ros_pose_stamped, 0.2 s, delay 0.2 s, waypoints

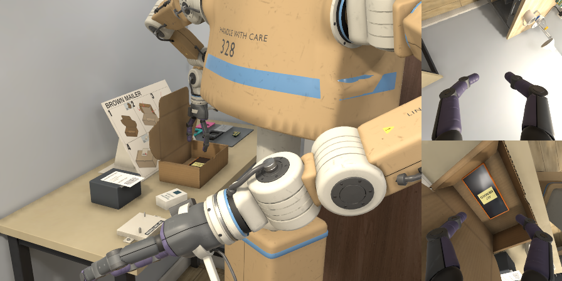R -149 -595 109, 6 -3 -100, 4 100 -3, 93, tips 0 -56 146, 0 53 147. L 507 262 331, 71 -52 -47, 70 53 48, 47, tips 0 33 146, 0 -32 147. Base. Camera 665 730 666, -52 -79 -33, -83 55 0
right_pose: {position: {x: -0.1491, y: -0.5945, z: 0.1086}, orientation: {x: 0.017, y: 0.999, z: -0.015, w: 0.029}}
right_gripper: {position: 0.0926}
right_thumb: {thumb_x: 0.0000, thumb_y: -0.0558, thumb_z: 0.1464}
right_index: {index_x: 0.0000, index_y: 0.0534, index_z: 0.1469}
left_pose: {position: {x: 0.5074, y: 0.2622, z: 0.3306}, orientation: {x: 0.483, y: 0.707, z: -0.015, w: 0.516}}
left_gripper: {position: 0.0475}
left_thumb: {thumb_x: 0.0000, thumb_y: 0.0325, thumb_z: 0.1463}
left_index: {index_x: 0.0000, index_y: -0.0316, index_z: 0.1465}
base: {forward: 0.0000, left: 0.0000, turn_left: 0.000}

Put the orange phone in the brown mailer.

right_pose: {position: {x: -0.1623, y: -0.6073, z: 0.1006}, orientation: {x: -0.254, y: 0.967, z: -0.001, w: 0.001}}
right_gripper: {position: 0.0796}
right_thumb: {thumb_x: 0.0000, thumb_y: -0.0538, thumb_z: 0.1464}
right_index: {index_x: 0.0000, index_y: 0.0525, index_z: 0.1469}
left_pose: {position: {x: 0.5078, y: 0.2629, z: 0.3312}, orientation: {x: 0.487, y: 0.706, z: -0.016, w: 0.513}}
left_gripper: {position: 0.0476}
left_thumb: {thumb_x: 0.0000, thumb_y: 0.0330, thumb_z: 0.1460}
left_index: {index_x: 0.0000, index_y: -0.0320, index_z: 0.1468}
base: {forward: -0.0001, left: 0.0000, turn_left: 0.000}
